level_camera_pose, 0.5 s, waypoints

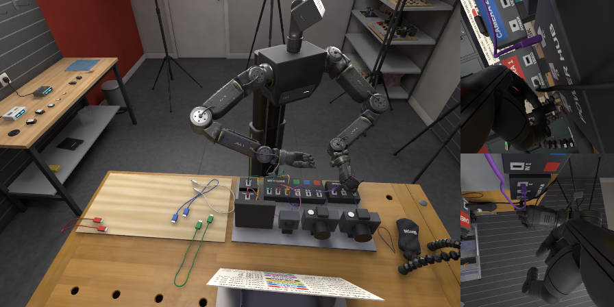R 303 709 684, 75 -33 -57, 63 62 47, 8, tips 14 25 91, 15 54 92, 5 36 62, -9 33 55, -18 33 50. L 500 843 671, 68 42 -60, 64 6 76, 2, tips 14 -27 91, 16 -45 92, 5 -38 52, -9 -36 47, -18 -35 43. Base. Camera 925, -2 68 74, 100 4 0
R576677421575467443563562547008t500500500i500500500m500500500r500500500l500500500 L625711418568542440564506576002t500500500i500500500m500500500r500500500l500500500 B500500500

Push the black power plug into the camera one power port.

L625713418568542439564506576001t501493497i501507496
